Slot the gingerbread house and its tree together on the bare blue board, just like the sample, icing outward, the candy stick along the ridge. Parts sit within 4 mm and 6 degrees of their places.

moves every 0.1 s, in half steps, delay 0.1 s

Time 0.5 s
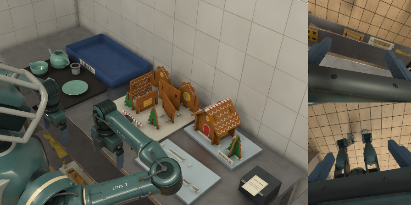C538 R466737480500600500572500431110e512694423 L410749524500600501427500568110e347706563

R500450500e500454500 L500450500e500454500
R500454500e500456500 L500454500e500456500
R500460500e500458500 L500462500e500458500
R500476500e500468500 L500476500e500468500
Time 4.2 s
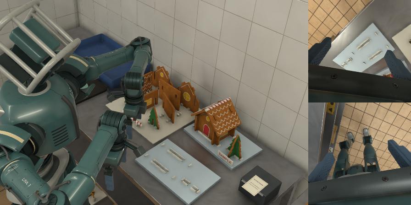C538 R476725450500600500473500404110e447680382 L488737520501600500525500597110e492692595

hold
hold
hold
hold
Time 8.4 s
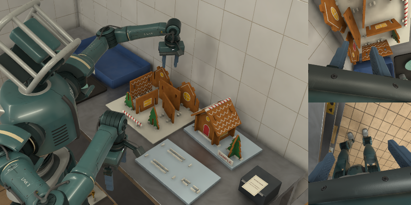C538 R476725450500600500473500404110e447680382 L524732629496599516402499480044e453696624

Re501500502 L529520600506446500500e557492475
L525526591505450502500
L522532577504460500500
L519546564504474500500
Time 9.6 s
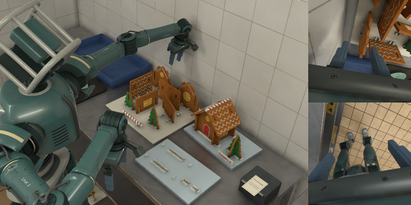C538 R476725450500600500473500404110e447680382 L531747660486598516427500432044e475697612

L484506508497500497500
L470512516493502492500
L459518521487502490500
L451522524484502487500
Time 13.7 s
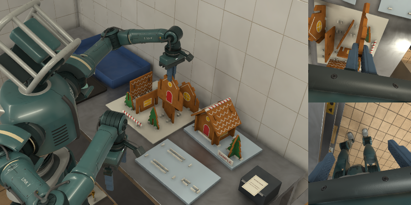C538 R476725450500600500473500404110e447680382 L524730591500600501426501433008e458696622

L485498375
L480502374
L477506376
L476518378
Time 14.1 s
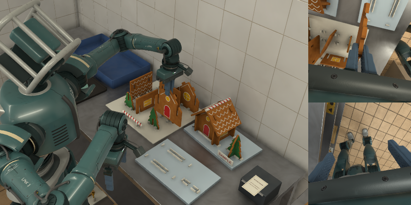C538 R476725450500600500473500404110e447681382 L520730565500600500426500432008e468695617

L475528381
L475544387e559508449
L476556396498498501500e555510448
L477564410e546518452
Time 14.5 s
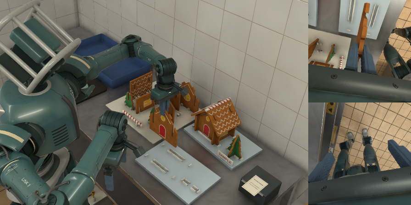C538 R476725450500600500473500404110e447681382 L515739537500600500427500432008e484697604

L482564428e538522455
L486558448e526520468
L490546465
L495534483
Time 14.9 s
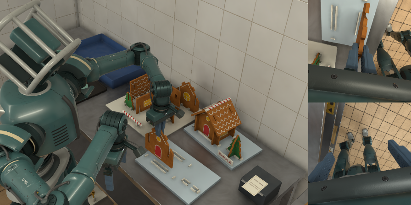C538 R476725450500600500473500404110e447681382 L512751525500600500427500432008e490701597

L500526494
L500514500
L501504502
hold
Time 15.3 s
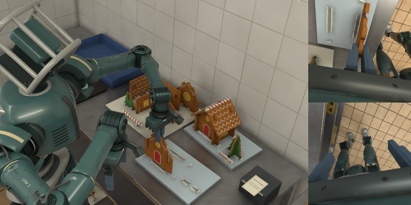C538 R476725450500600500473500404110e447681382 L511755524500600500427500432008e491703596

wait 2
L503504501
L505508502
L506510504
L504508505
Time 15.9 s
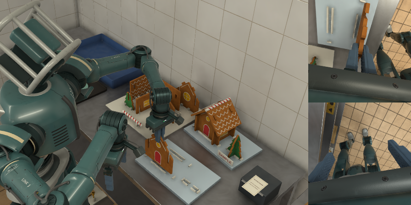C538 R476725450500600500473500404110e447681382 L512756524500600500427500432008e491703596

L503508503
L505510502
L505510502502500499500
L505510502
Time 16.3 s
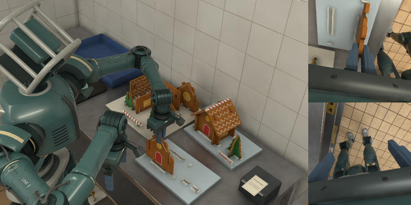C538 R476725450500600500473500404110e447681382 L513758525500600500427500432008e490704597

L503510503
L501510502
L500510500
L500508500
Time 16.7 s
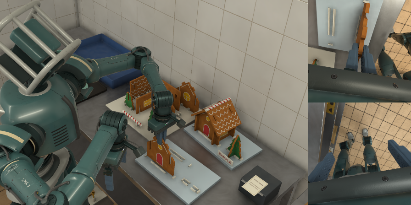C538 R476725450500600500473500404110e447681382 L514760526500600501427501432008e490705597

L500506500
L500506500
L500506500
L500504500
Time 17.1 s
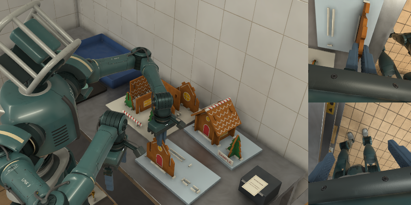C538 R476725450500600500473500404110e447681382 L514762526500600501427501432008e490705597

L500502500
hold
hold
L500502500500500500509
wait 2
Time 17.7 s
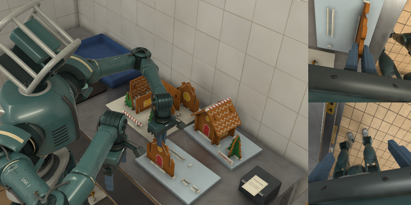C538 R476725450500600500473500404110e447681382 L514762526500600501427501432013e490706597

hold
hold
hold
L500486500
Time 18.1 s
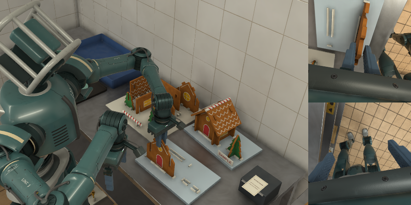C538 R476725450500600500473500404110e447681382 L514763526500600501427501432017e490706597

L500470500
L500454500
L501444504500496500500
L507428519500484500500
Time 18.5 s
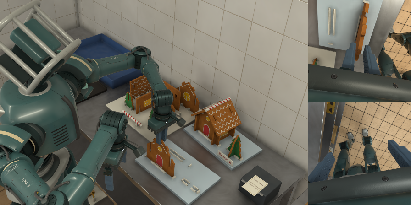C538 R476725450500600500473500404110e447681382 L514757526500600500427501432017e490704597

L512420536500468500527
L515424548500454500500
L515438554501446502500
L516450558501442502500
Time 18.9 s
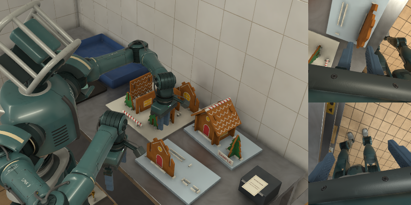C538 R476725450500600500473500404110e447681382 L516741532501600500443500418031e487698601

L519456564500440500500
L521462569502440499500e466482533
L520472572503442501500
L521480575500442500500
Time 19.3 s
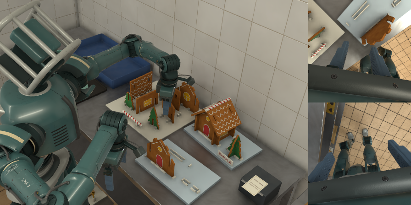C538 R476725450500600500473500404110e447681382 L519732546500600500483500401044e481695607

L522488577500442500500
L522492577500442500500
L522496577502440499500
L522500577502440499500
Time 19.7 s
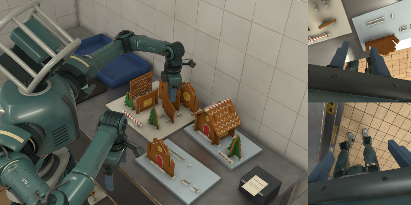C538 R476725450500600500473500404110e447681382 L524728562500600500526500403044e474694613

L522500577500442500500
L523500579500442500500
L520500578502442499500
L519500576502442499500
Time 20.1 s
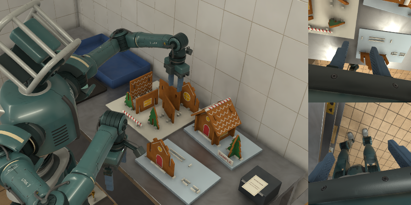C538 R476725450500600500473500404110e447681382 L528728579500600500565500424044e468695617

L520498578500442500500
L520500578500442500500
L521502580500442500500
L521504580502440499500
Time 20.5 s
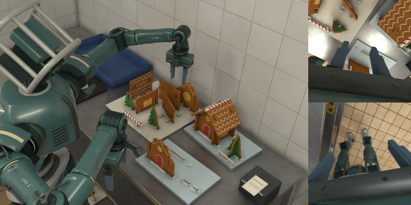C538 R476725450500600500473500404110e447681382 L532728595500600499591500458044e465695619

L520506578502442499500
L519512576502442499500
L519518576500440500500
L517524575500440500500
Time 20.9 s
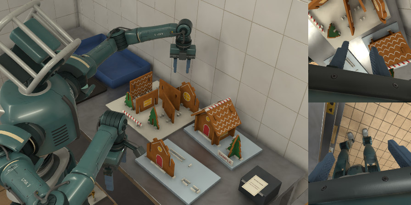C538 R476725450500600500473500404110e447681382 L536730612500600500600500500044e465695619

L516532573502442499500
L516542567502444499500e508500493
L513550561502446499500e510502492
L511558549502456499500e510508494
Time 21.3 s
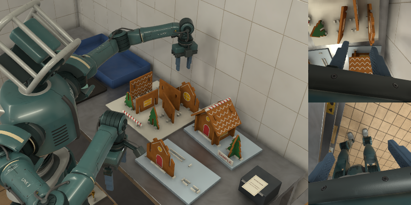C538 R476725450500600500474500404110e447681382 L540736627500600500591500542044e467696618

L509562539500468500500e510512494
L507552523500482500500e507508495
L502536510
L500518500
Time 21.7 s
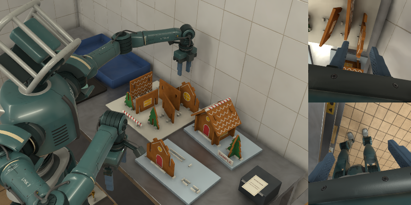C538 R476725450500600500473500404110e447681382 L542748636500600500577500564044e470698616

L500506500
hold
hold
L508504493500500500482
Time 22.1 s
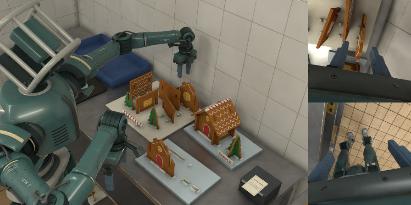C538 R476725450500600500473500404110e447681382 L542751636500600500577500564044e470698616

L518510486500498500500
L529518480
L532524479500496500500
L524528484
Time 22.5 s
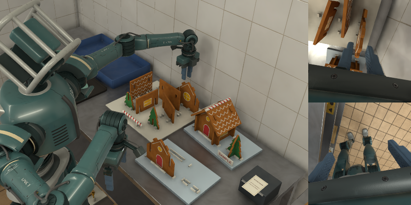C538 R476725450500600500473500404110e447681382 L546753633500600500576500565026e473699614

L510532494
L502532499
L500532500
L502528499
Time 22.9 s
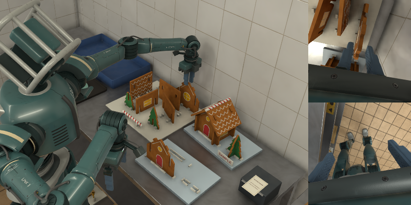C538 R476725450500600500474500404110e447681382 L548760632500600500575500566026e476701611

L500524500
hold
L498504501
L500500500
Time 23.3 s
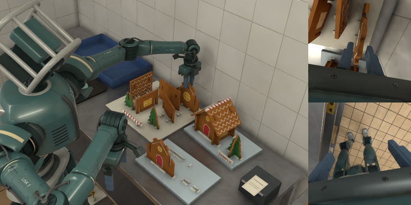C538 R476725450500600500473500404110e447681382 L548764632500600500576500565026e477703611

L500500500500500500482
hold
hold
hold
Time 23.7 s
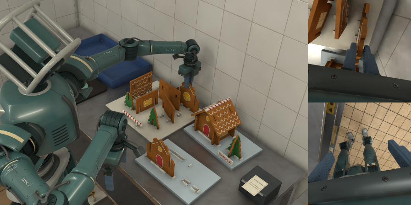C538 R476725450500600500473500404110e447681382 L548764632500600500576500565010e476703611

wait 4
L500490500
L500478500
L502464499
L502452499500502500500
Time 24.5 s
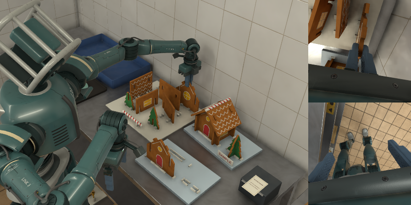C538 R476725450500600500473500404110e447681382 L548762632500600500576500566008e476702611

L499434498500512500500
L496418495500526500500
L493414492500540500500
L491418488500552500500
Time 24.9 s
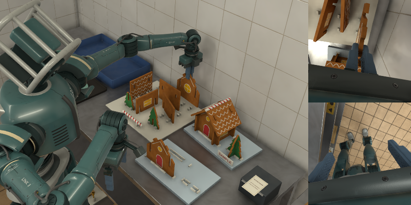C538 R476725450500600500473500404110e447681382 L548749631500600500581500558008e476698612

L486426482500556500500
L482434475500556500500
L475448469500552500500
L470462462500548500500
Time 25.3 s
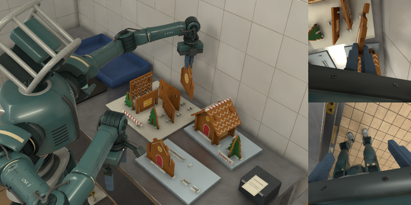C538 R476725450500600500473500404110e447681382 L545731627500600500598500518008e472694615

L463476455500548500500
L458486448500552500500
L453496441498556501500
L452502437498558501500
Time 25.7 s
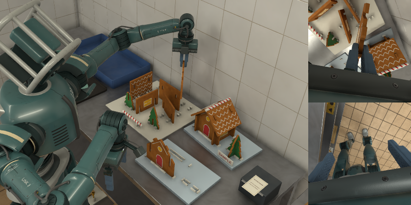C538 R476725450500600500473500404110e447681382 L538727618500600501599500486008e466694618

L451508436498558501500
L453510435498560501500
L456512433498560501500
L461512429498560501500
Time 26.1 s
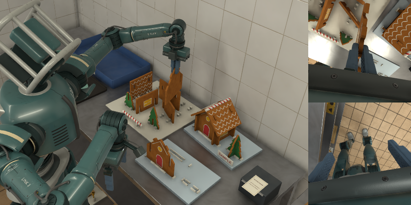C538 R476725450500600500473500404110e447681382 L528728605500600500584500445008e458695622

L471510426500560500500
L479506425500558500500
L489504423498558501500
L496504420499560503500
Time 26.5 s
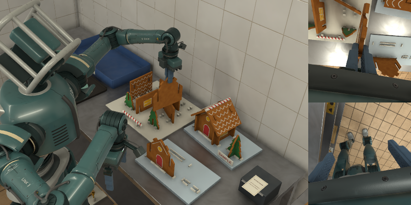C538 R476725450500600500473500404110e447681382 L521730588501600500548500412008e458696622

L505506421500560500500e541494479
L510508423500558500500e544492476
L515514423498560501500e547494473
L518520426498558501500
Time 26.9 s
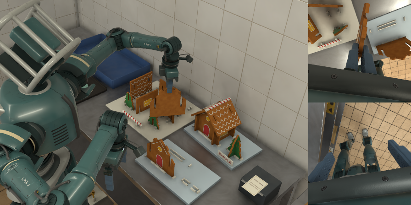C538 R476725450500600500473500404110e447680382 L522731573500600500510500401008e465695619

L520526430500558500500
L520532432500558500500
L522538435500558500500
L523542439497558499500
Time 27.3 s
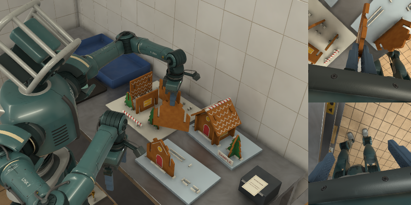C538 R476725450500600500473500404110e447681382 L526737557499600500467500406008e476695612

L522550446497554499500
L518556454500548500500
L513554467500532500500
L508550477500518500500
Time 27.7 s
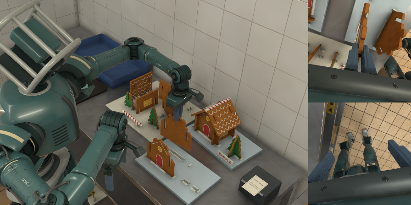C538 R476725450500600500473500404110e447681382 L531748546499600500433500426008e484698604

L505540490
L501528497
L500514500499500498500
hold
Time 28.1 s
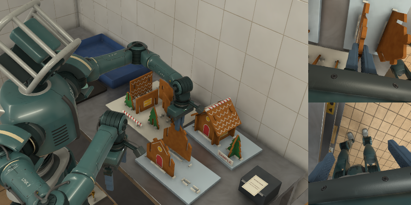C538 R476725450500600500474500404110e447681382 L532757543499600500427500432008e486701602

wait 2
L500500500
L500504500
L498508501
L498510501
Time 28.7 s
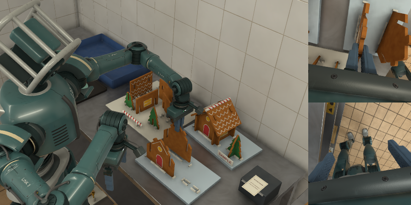C538 R476725450500600500473500404110e447681382 L532758543500600500427500432008e486702602

L500510500
L500510500e500498500
L500510500e500498500
L501508502e500500500
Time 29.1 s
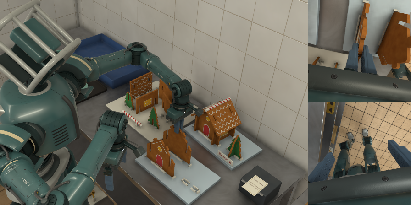C538 R476725450500600500473500404110e447681382 L532760543500600500427500432008e486702602

L501508502
L500506500
L500506500
L500504500
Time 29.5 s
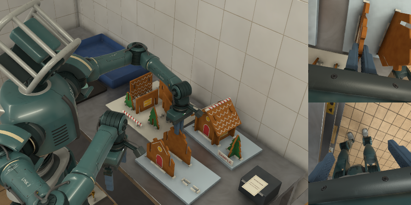C538 R476725450500600500473500404110e447681382 L532762543500600500427500432008e486703602

L500502500
hold
hold
L500502500500500500509
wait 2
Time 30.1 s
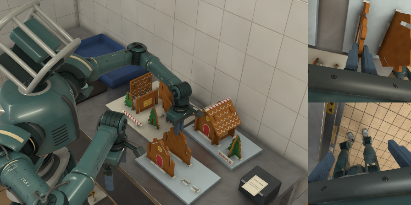C538 R476725450500600500473500404110e447681382 L532762543500600500427500432017e486703602

hold
hold
hold
hold
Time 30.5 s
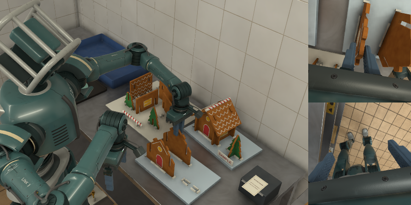C538 R476725450500600500473500404110e447681382 L532762543500600500427500432017e486703602

hold
L500488500
L500472500
L500456500
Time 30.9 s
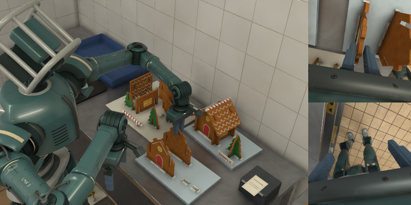C538 R476725450500600500473500404110e447681382 L532761543500600500427500432017e486703602

L500446504
L499434524500502500500
L499426548500506500527
L498432576500512500500
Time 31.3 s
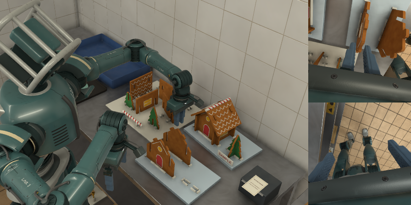C538 R476725450500600500473500404110e447681382 L532748546500600500426500433018e485699604

L496444598500516500500
L495466614500520500500
L495490618501520502500
L496510620501520502500
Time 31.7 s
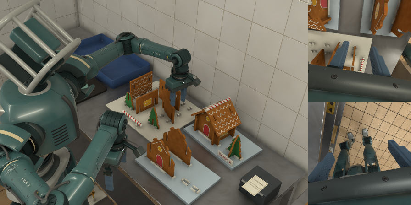C538 R476725450500600500473500404110e447681382 L530738571500600500417500444044e471696615

L498522619500520500500
L496540615500520500500
L496554609502518499500
L496568598502518499500
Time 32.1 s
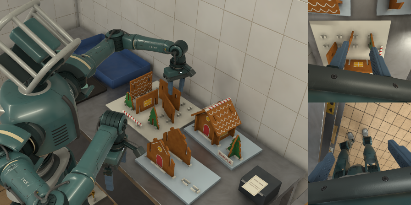C538 R476725450500600500473500404110e447681382 L530746595500600500410500456044e460697621

L497574585500518500500
L498574565500514500500
L500566543
L500552522
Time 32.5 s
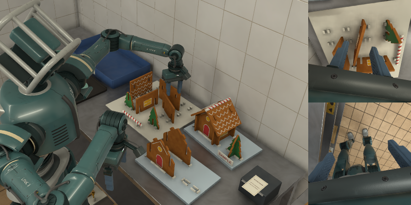C538 R476725450500600500473500404110e447681382 L529760609499600500406499465044e456698623

L500536506
L500520500
hold
hold
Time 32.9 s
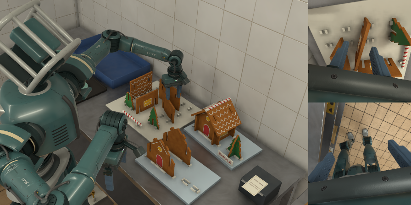C538 R476725450500600500473500404110e447681382 L529767611500600500406500465044e456699623

hold
L490504506500502500482
L480510514
L480524514502500499500
L488534507
